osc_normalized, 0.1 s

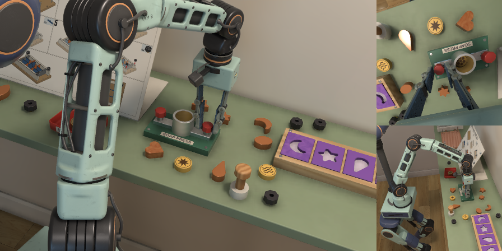R 524 24 993, 0 0 -100, -17 98 0, 32. Camera -412 -400 1794, 70 36 -62, 51 -85 9

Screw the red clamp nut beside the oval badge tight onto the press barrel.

[0.000, 0.000, 0.000, -0.001, 0.001, -0.005, 0.39]
